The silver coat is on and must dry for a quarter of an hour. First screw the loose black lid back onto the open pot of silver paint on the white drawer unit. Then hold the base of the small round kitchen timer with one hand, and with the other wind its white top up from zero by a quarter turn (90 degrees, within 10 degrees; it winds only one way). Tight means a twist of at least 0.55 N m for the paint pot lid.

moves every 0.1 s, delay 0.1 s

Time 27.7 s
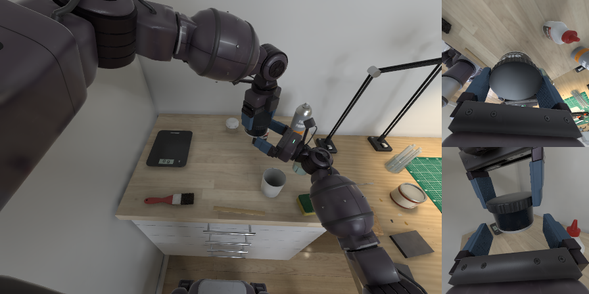C548 R532604360419486557558500582094e585621249 L529596362500600500582500557083e454520328

R486498509
R492499505
hold
hold
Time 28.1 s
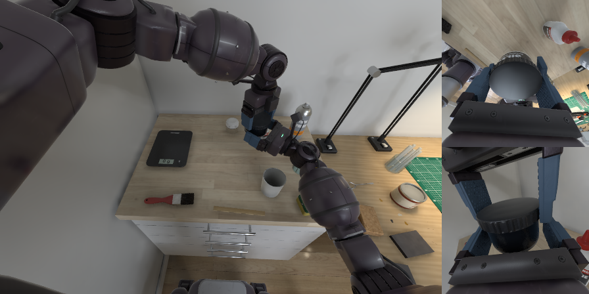C548 R526603364419486557558500582094e582620254 L529596362500600500582500557083e454520329

R501500500500500500493
hold
hold
hold
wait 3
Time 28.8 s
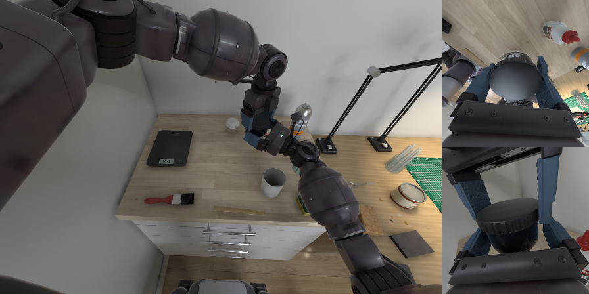C548 R526603364419486557558500582094e582620254 L529596362500600500582500557083e454520329

hold
R500500500500500500493
hold
R500500500500500500493
